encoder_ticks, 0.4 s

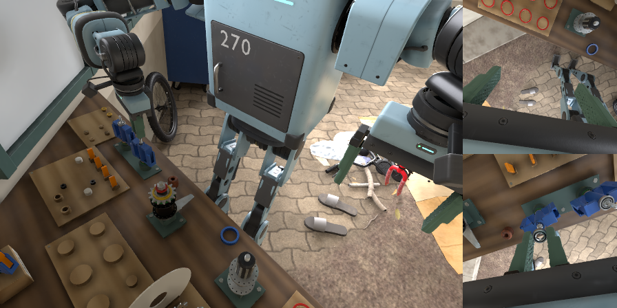R joints 74 45 -80 127 72 -94 96, 324 -168 967, 0 0 -100, -28 -96 0, 20. L joints -10 107 27 126 109 -88 42, 307 380 1149, 0 0 -100, 0 -100 0, 110. Torso joints 519. Base. Camera 626 336 1427, -60 -40 -69, -62 78 8
2884,2556,1132,3487,2870,979,3139,20,1935,3267,2356,3484,3285,1049,2530,110,519,0,0,2048

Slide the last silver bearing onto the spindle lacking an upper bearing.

2865,2552,1120,3475,2843,995,3133,0,1935,3266,2356,3483,3285,1049,2530,110,519,0,0,2048
